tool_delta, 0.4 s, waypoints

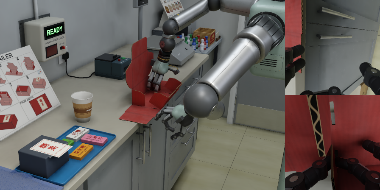R 83 672 1780, -20 98 8, -39 0 -92, 0, tips 0 -6 144, 23 54 146, 0 9 142, -23 37 147. L 112 709 1401, -58 71 41, 66 70 -28, 86, tips 0 53 145, 23 -51 147, 0 -51 147, -23 22 100. Base. Camera 1598, 1 37 93, 100 -2 0

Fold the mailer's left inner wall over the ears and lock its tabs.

R502499508502500499500t500513493i500502501m500487495 L493530545514493500499i500500500m500500500r500499497 B500500500
